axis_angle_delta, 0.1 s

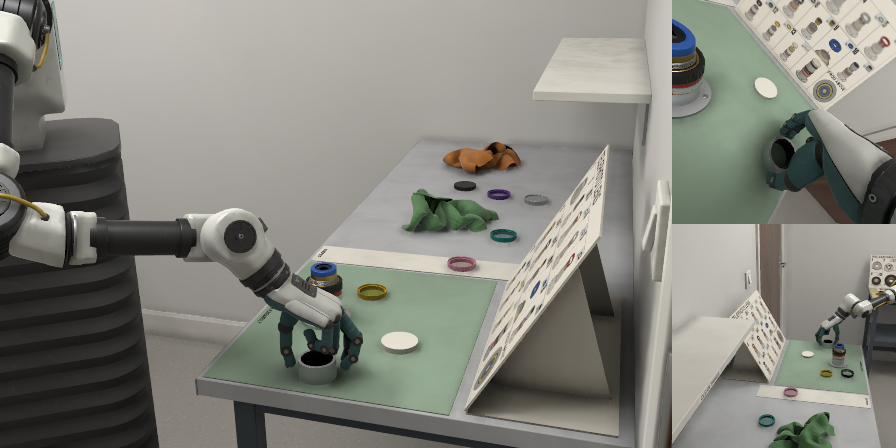R 389 -492 27, 0 0 -100, 96 -29 0, 64, tips 15 8 125, 24 87 126, 6 86 125, -10 40 66, -21 39 59. Base. Camera 159 -1483 604, 24 91 -34, 96 -27 -3

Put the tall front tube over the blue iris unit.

position: 0.0 -0.1 0.0; gripper: 6.1; thumb: 0.0 0.2 0.0; index: 0.0 -0.2 0.0; middle: 0.0 -0.3 0.0; ring: 0.0 0.0 -0.1; little: -0.1 0.0 0.0
base: 0.0 0.0 0.0
